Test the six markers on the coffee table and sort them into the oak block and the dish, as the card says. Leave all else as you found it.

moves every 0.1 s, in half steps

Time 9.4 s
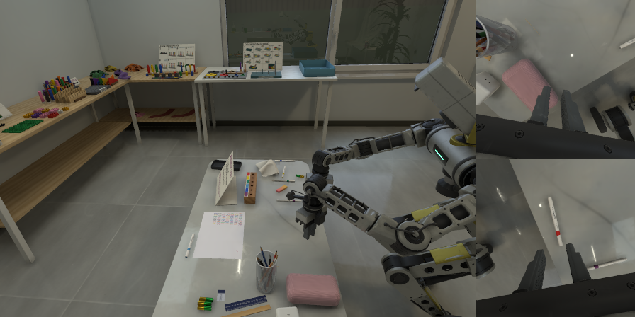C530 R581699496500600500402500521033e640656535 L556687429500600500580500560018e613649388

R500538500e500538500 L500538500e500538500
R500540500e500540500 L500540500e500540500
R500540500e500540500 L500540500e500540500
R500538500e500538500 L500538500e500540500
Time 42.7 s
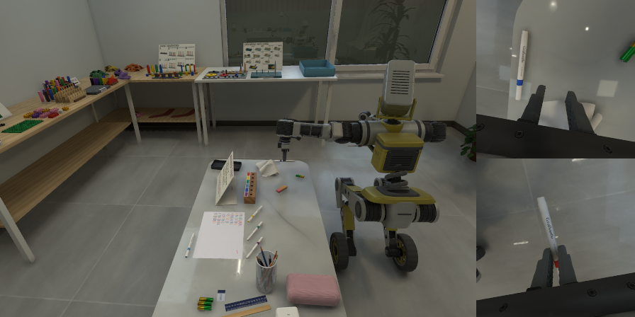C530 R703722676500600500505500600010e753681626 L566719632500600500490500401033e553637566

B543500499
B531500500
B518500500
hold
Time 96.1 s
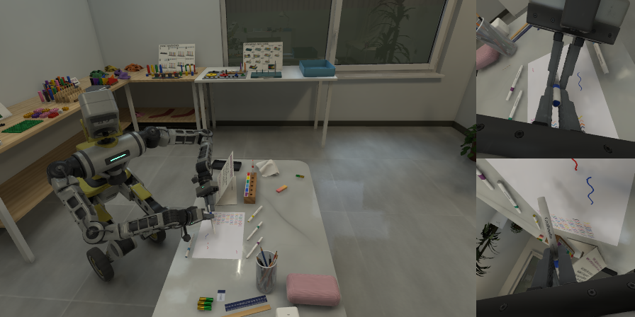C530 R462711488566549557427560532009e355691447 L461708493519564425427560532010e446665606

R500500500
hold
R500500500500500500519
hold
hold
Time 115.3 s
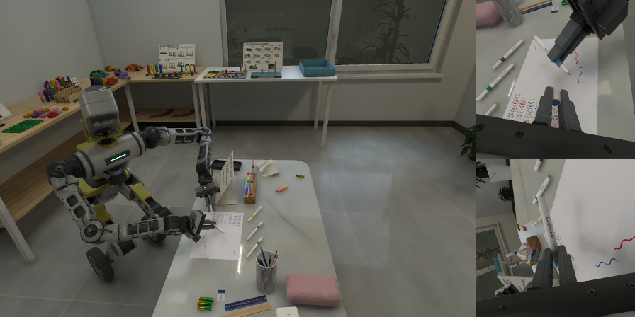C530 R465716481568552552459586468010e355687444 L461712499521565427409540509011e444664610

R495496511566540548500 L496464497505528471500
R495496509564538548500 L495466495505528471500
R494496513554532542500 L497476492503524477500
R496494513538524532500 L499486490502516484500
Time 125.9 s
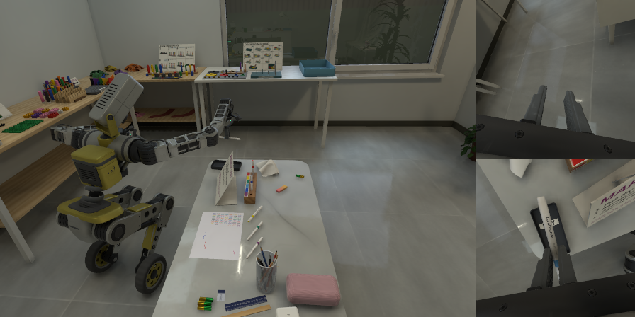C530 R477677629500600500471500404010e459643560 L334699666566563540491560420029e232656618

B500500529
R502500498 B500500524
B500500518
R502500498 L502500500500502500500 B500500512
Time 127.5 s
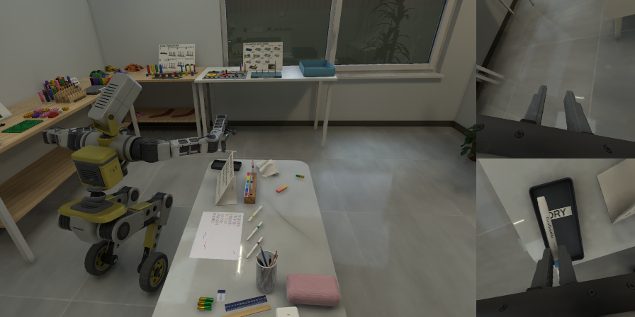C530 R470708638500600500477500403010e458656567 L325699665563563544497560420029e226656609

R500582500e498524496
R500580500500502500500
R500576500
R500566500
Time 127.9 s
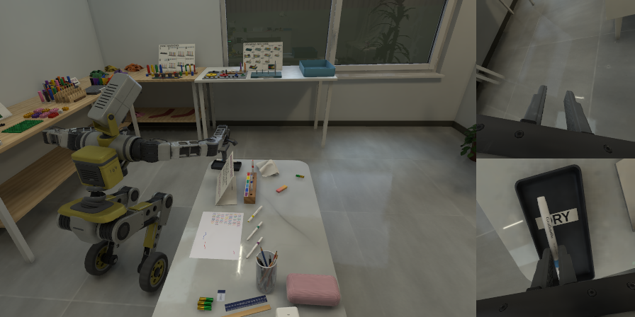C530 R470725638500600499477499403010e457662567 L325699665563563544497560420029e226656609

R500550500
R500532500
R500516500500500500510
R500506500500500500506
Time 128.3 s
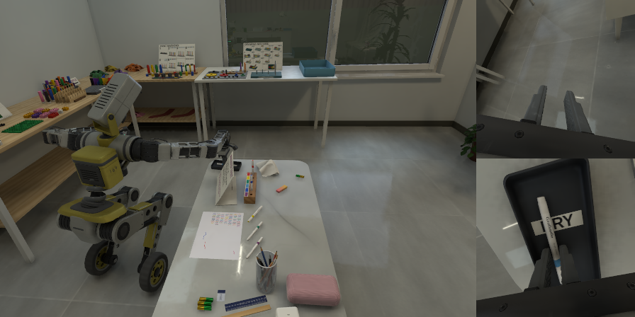C530 R470731638500600500476500403020e456665568 L325699665563563544497560420029e226656609

hold
hold
R500496500
R500488500
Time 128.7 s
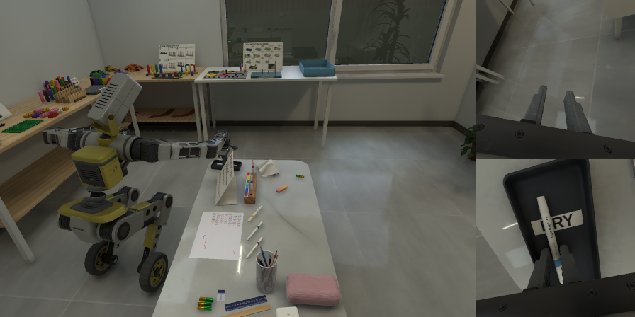C530 R470731638500600500477500403016e456665568 L325699666563563544497560420029e226656609

R502474500
R504456500500496500500 L502498500500500498500
R506440497500490500517 L508492499497496494500
R517430490500470500500 L522480497494490485500
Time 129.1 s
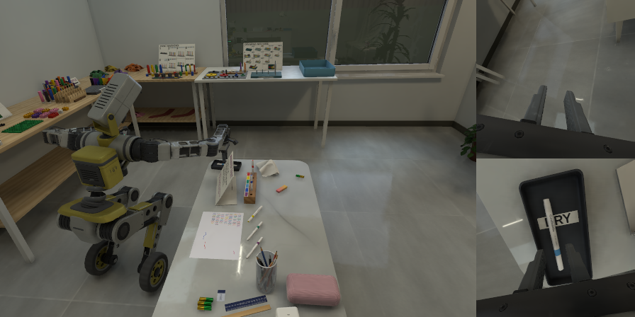C530 R471720637501600500483500401033e457662567 L326698665565562545500559419029e226656609

R530430480500446500500 L537468493489486473500
R539432473500426500500 L550458494483482462500
R546432468500412502500e515466478 L560450493480480454500
R548432464500404502500e515464474 L563448490478480450500
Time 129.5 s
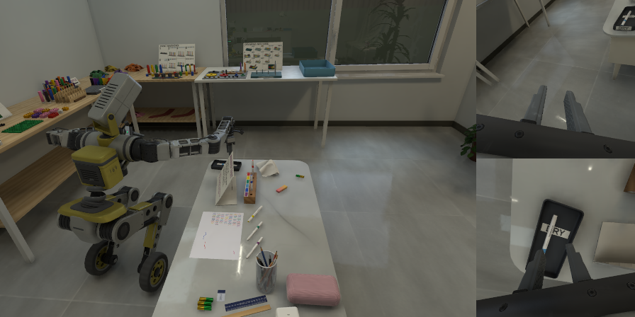C530 R480705631500600500540500408033e461655562 L337688664575547548527544414029e228659612

R547432460500402500500e515464476 L565448490474480449500
R545434458498400500500 L565450490472484449500
R545434456498402500500 L563452490472486449500
R541436457500406500500 L561456490474488449500
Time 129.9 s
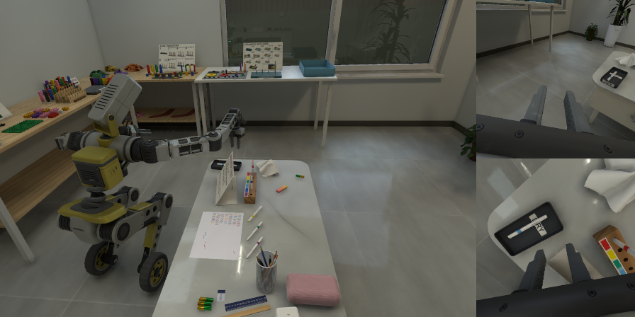C530 R490690622500600500591500459033e463648557 L352677662583527549548510413029e235670617

R535444459500414500500 L555464491476492455500
R527460471500436500500 L539474493482496466500
R518474480500460500500 L524482495487498477500
R509488489500480498500 L510492499493498489500
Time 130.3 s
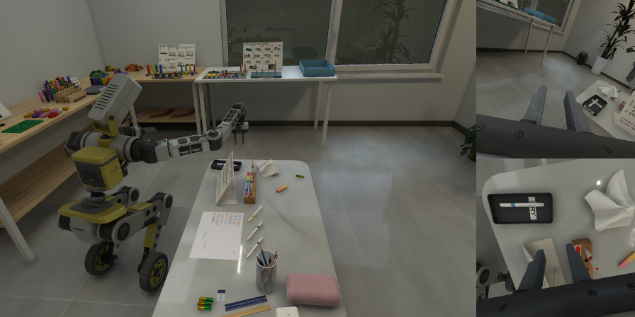C530 R495682616500600500600500500033e464645553 L359672660586513549551488415029e244682618

R502496498
hold
hold
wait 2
L502500500
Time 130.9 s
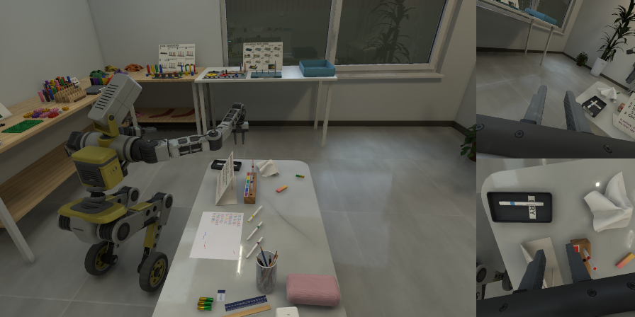C530 R495682616500600500600500501033e464645553 L359672660586513550551487415029e244683617

R500500502
L500500500
hold
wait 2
B500500497
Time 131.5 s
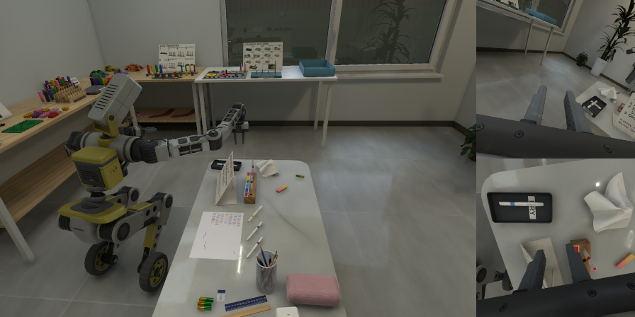C530 R495682616500600500600500501033e464645553 L359672660586513550551487415029e244683617

B500500488
B500500475
R502502498 L502500500 B500500461
B500500449
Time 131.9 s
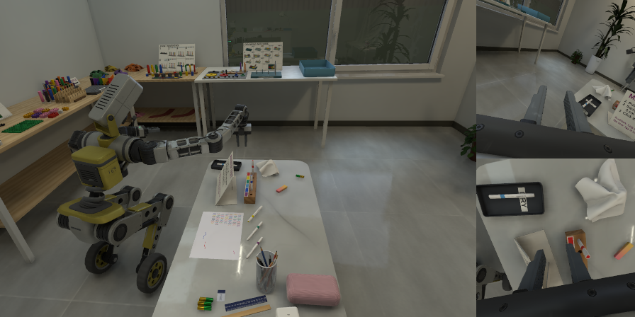C530 R500682604500600500600500494033e465645544 L368672658589513543545487412029e250683624

R502500498 L502500500 B500500440
R500500498 B500500433
R500500498 B500500428
R500500498 B500500426
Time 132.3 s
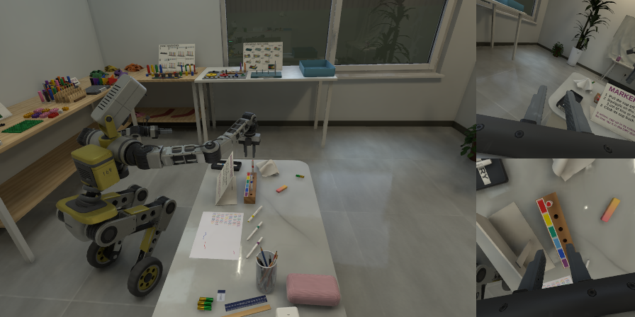C530 R510682570500600500597500474033e464645518 L391672650596513525527487404029e269683639

B500500427
B500500430
B500500436
B500500444
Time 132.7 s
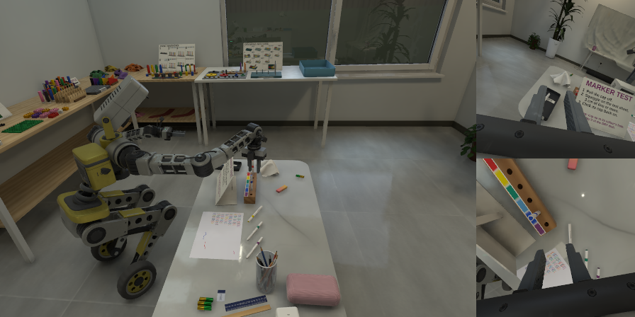C530 R513682532500600500589500454033e456645491 L414672635599513504506487401029e292683651

R500500502 B500500454
B500500466
R500500502 B500500480
R500500502 L498500500 B500500492
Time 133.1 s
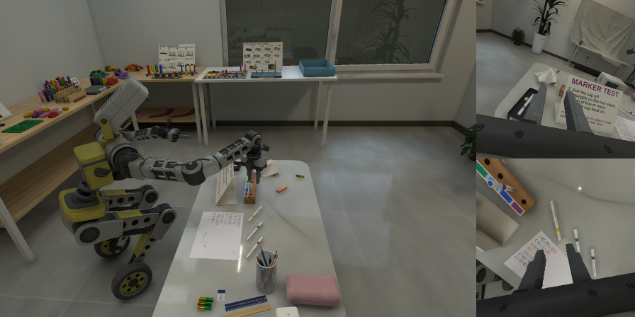C530 R511682514500600500584500445033e450645478 L423672627599513494495487401029e304683655

R500500504 L498500502
hold
hold
hold
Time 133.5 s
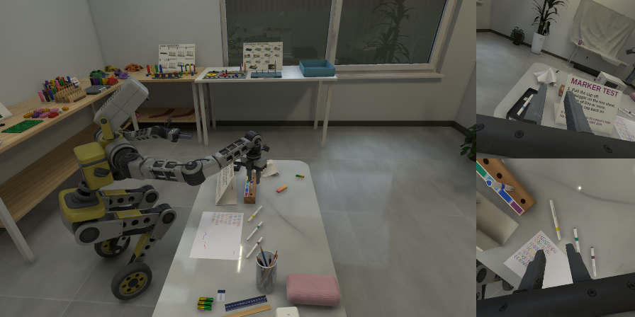C530 R511682513500600500583500445033e450645479 L424672626599513493495487401029e304683655

R500520500
R500546498
R500580496
R500604496
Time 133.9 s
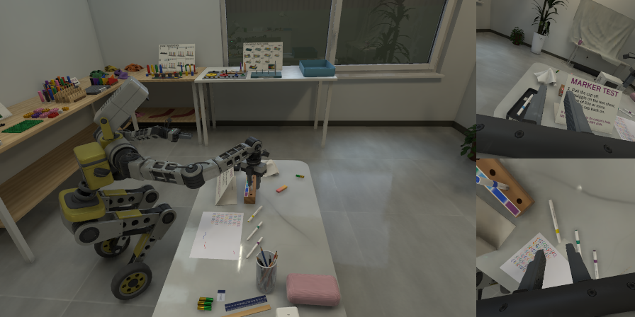C530 R511692513500600500583500445033e450649477 L424672626599513493495487401029e304683655

R500616496
R500612498500502500500
R500588498
R500558498
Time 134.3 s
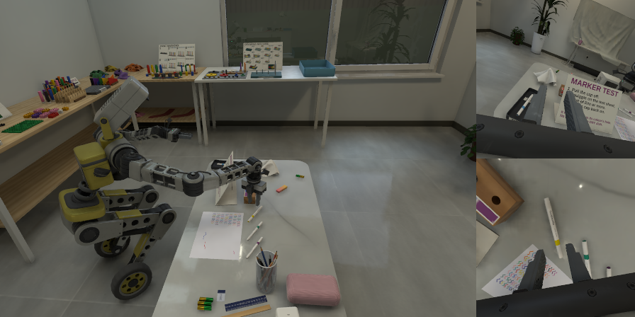C530 R511715512500600500583500444033e449657476 L424672626599513493495487401029e304683655

R500528498
hold
hold
hold
hold
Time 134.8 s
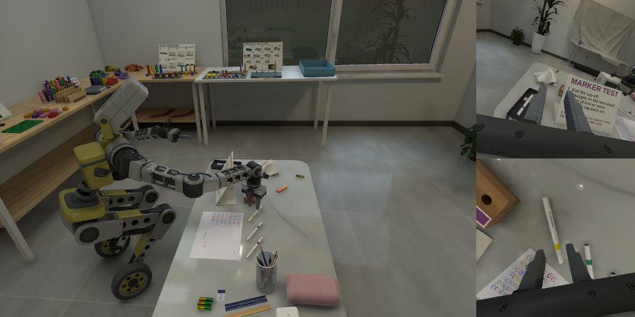C530 R511718512500600500583500444033e449658476 L424672626599513493495487401029e304683655

hold
R500510500
R500522502
R500538502e501504506
R500548500e503510510
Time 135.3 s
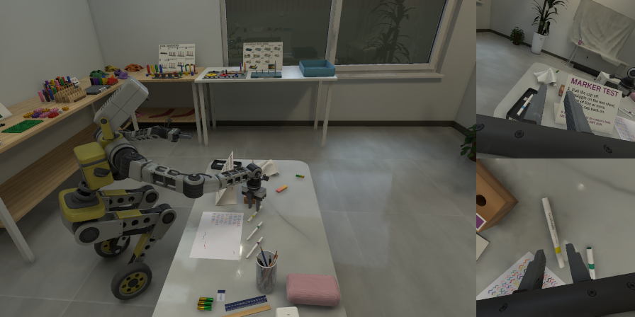C530 R511723512500600500583500444033e449659477 L424672626599513493495487401029e304683655

R502546500
R500538500
R500524500
R500514500
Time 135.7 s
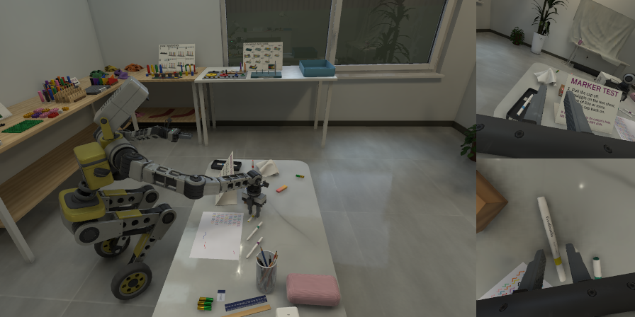C530 R511731512500600500583500444033e449662479 L424672626599513493495487401029e304683655

hold
R500502500500500502467
hold
hold
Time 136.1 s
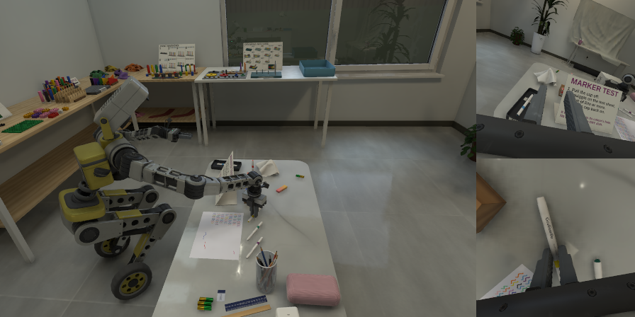C530 R511732512499600500583501444010e449663479 L424672626599513493495487401029e304683655

hold
R500498500
R500486500
R500470500
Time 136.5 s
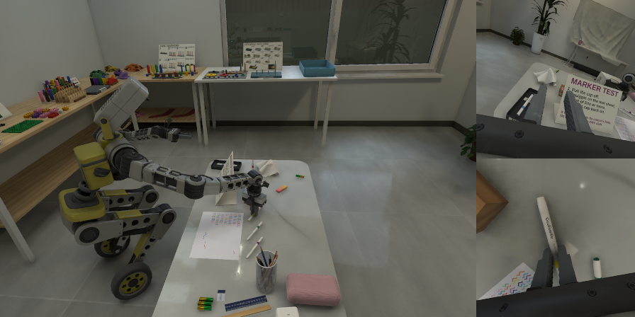C530 R511730512499600500583501444010e449662479 L424672626599513493495487401029e304683655

R500444500
R500422500
R500410500
R498408502502500500500
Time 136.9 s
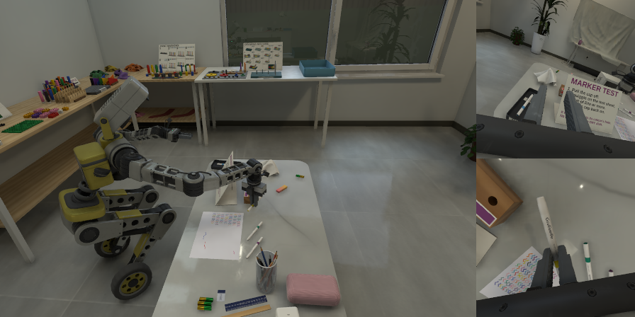C530 R511713512500600500583500444010e449657476 L424672626599513493495487401029e304683655

R488410514504506500500
R475414529508510501500
R460420551514516502500e496474484
R446424567519524504500
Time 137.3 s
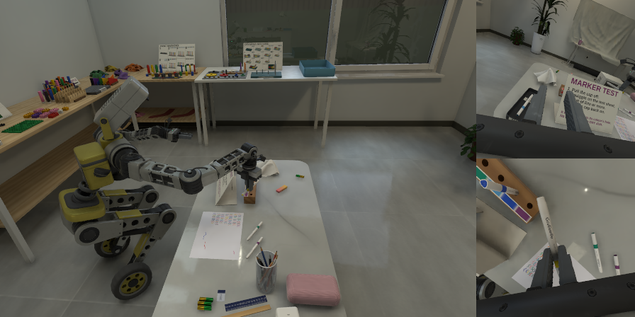C530 R505695521500600508577505436010e448651473 L424672626599513493495487401029e304683655

R437430578523528505500
R436434584525528507500
R436442586523526507500
R436448588523526509500
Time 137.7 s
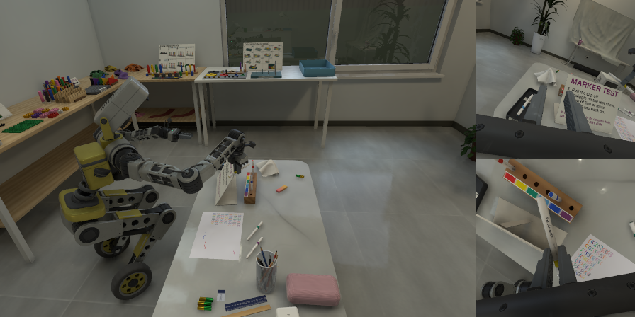C530 R491681539499597525562520424010e448649471 L424672626599513493495487401029e304683655

R439454590523526509500
R441460590524526511500e508492515
R441466592524524511500
R441470594524524511500
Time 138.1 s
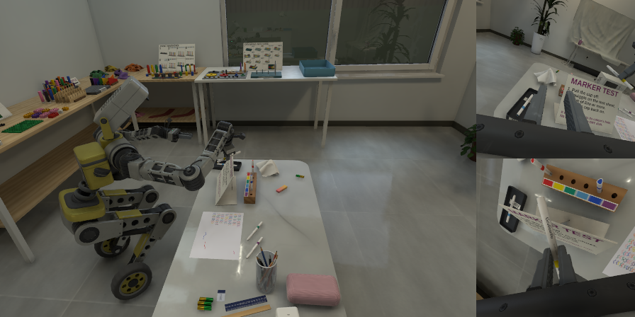C530 R477672559499591542545538419010e449648474 L424672626599513493495487401029e304683655

R442476598524524513500
R442482602524526515500
R444488604524524517500
R444492602522522517500e511508543
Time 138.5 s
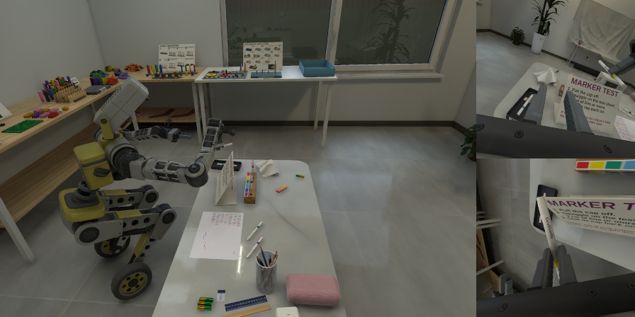C530 R466669578498583555527554420010e452650483 L424672626599513493495487401029e304683655

R446498601522522517500e510508549
R448502605522522515500e509514555
R449512607522520517500e507518560
R449518607523520519500
